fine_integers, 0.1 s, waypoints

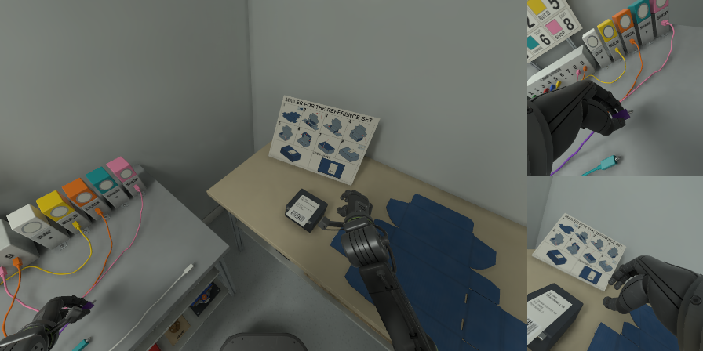R 464 -232 1016, 52 2 -85, 75 -48 45, 21, tips 13 22 104, 20 56 106, 5 57 105, -8 34 56, -18 33 50. L 219 451 915, 22 -12 -97, -56 -82 -3, 8, tips 13 -29 104, 20 -48 105, 5 -50 105, -8 -35 47, -18 -35 43. Base. Head 0 48. Camera 129 0 1514, 67 0 -74, 0 -100 0
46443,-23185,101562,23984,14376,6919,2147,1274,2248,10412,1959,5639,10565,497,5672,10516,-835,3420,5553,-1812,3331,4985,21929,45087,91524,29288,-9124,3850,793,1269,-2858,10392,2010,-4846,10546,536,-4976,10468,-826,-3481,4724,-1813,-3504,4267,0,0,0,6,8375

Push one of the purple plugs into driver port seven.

46506,-23118,101543,24023,14288,6936,2142,1275,2171,10469,1957,5667,10578,495,5689,10525,-838,3420,5557,-1746,3336,4911,22835,51875,92691,31255,-5771,4251,0,1567,-4858,9597,1766,-3658,10103,452,-4117,10111,-847,-3596,4714,-1791,-3505,4253,5,-8,-1,14,8374
